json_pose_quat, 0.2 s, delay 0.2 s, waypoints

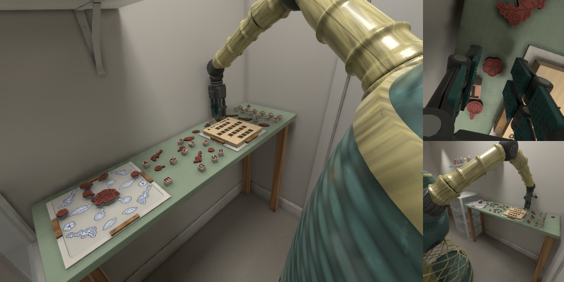R 854 -534 48, 0 0 -100, -100 -2 0, 37. Base. Camera 158 164 453, 64 -58 -51, -70 -71 -8
{"arm": {"position": [0.854, -0.534, 0.048], "rotation": [0.001, 0.715, -0.699, -0.003], "gripper": 0.037}, "base": [0.000, 0.000, 0.000]}

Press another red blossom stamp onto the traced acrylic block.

{"arm": {"position": [0.854, -0.534, 0.022], "rotation": [0.001, 0.713, -0.701, 0.001]}}
